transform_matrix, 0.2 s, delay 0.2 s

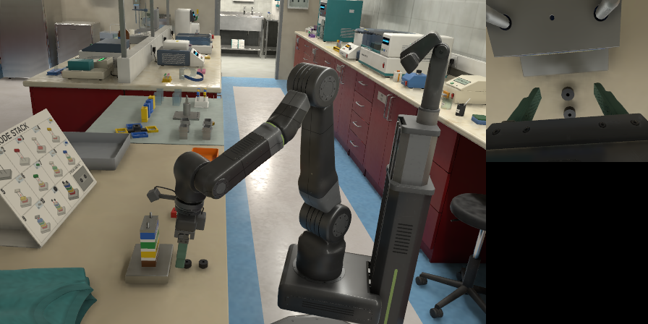R 400 321 46, 13 4 -99, 28 -96 0, 84. Base. Camera 65 1204 664, 20 -91 -37, -97 -23 4
matrix: 0.951 0.280 0.130 0.400 0.278 -0.960 0.036 0.321 0.135 0.002 -0.991 0.046; gripper: 0.084
base: 0.000 0.000 0.000

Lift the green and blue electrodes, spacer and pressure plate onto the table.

matrix: 0.840 0.277 0.467 0.429 0.240 -0.961 0.138 0.330 0.486 -0.004 -0.874 0.133
